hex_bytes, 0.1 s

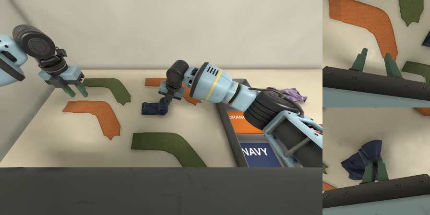R 33 490 396, -15 98 10, 95 17 -26, 8. L -343 362 334, 0 100 1, 100 0 1, 43. Base. Head 0 54. Camera 1347, 0 81 59, 100 0 0

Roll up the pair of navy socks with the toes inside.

7DE7A97D779A810792F6A8008008008008008009B6800800800800800
